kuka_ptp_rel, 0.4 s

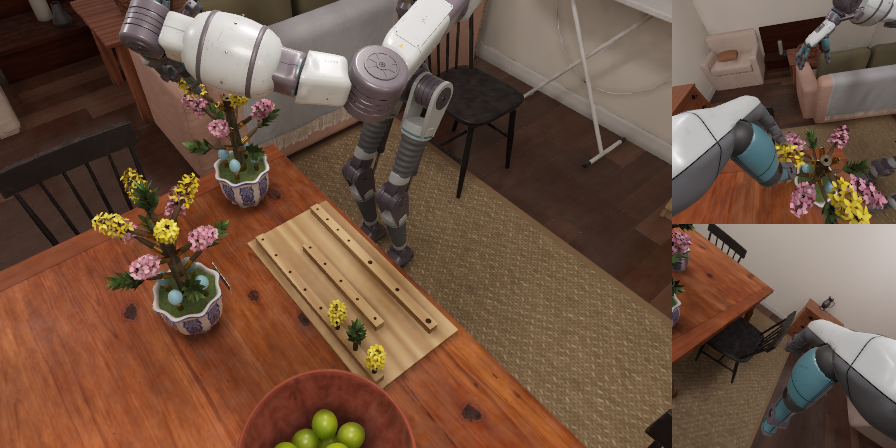R joints -23 67 43 129 65 -73 24, 469 -504 1114, 0 0 -100, 100 0 0, 119, tips 21 -14 152, 30 130 154, 6 130 155. L joints 92 22 -69 75 109 -87 -20, 686 -51 1203, -38 6 -92, -13 98 12, 19, tips 21 -30 153, 23 -84 155, 9 -55 83. Torso joints 551. Base. Camera 1083 948 1866, -42 -50 -76, -75 66 -1

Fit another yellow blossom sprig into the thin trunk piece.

L: PTP_REL {A1 -1.20, A2 0.93, A3 -0.08, A4 2.35, A5 -0.61, A6 0.99, A7 0.81}
L: GRIP(4.4)
